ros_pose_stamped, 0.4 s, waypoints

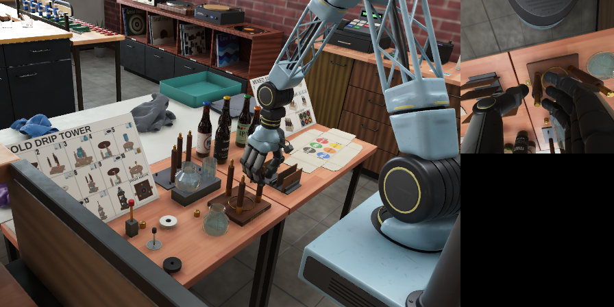R 553 -134 124, 1 0 -100, 21 98 0, 32, tips 0 -29 175, 30 21 177, 0 27 178, -30 21 177. Base. Camera -95 791 772, 58 -67 -46, -72 -69 10
pose: {position: {x: 0.5532, y: -0.1336, z: 0.1240}, orientation: {x: 0.104, y: 0.995, z: -0.001, w: 0.003}}
gripper: {position: 0.0323}
thumb: {thumb_x: 0.0000, thumb_y: -0.0288, thumb_z: 0.1753}
index: {index_x: 0.0303, index_y: 0.0212, index_z: 0.1770}
middle: {middle_x: 0.0000, middle_y: 0.0269, middle_z: 0.1784}
ring: {ring_x: -0.0303, ring_y: 0.0206, ring_z: 0.1767}
base: {forward: 0.0000, left: 0.0000, turn_left: 0.000}

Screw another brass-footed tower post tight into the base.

pose: {position: {x: 0.5526, y: -0.1258, z: 0.1817}, orientation: {x: 0.104, y: 0.995, z: -0.001, w: 0.003}}
gripper: {position: 0.0307}
thumb: {thumb_x: 0.0000, thumb_y: -0.0284, thumb_z: 0.1759}
index: {index_x: 0.0303, index_y: 0.0255, index_z: 0.1781}
middle: {middle_x: 0.0000, middle_y: 0.0257, middle_z: 0.1782}
ring: {ring_x: -0.0303, ring_y: 0.0249, ring_z: 0.1782}
base: {forward: -0.0001, left: 0.0000, turn_left: 0.000}
